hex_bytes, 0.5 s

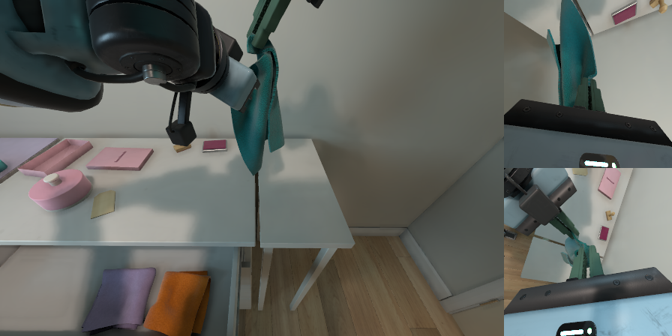R 9 41 362, -46 86 20, -49 -44 75, 7. L -29 124 340, 23 56 80, -83 -33 46, 3. Base. Head 0 42. Camera 1244, 0 67 74, 100 0 0

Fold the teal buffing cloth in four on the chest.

800800800800800800F4286D8727EE84E841864FFF800800800800800
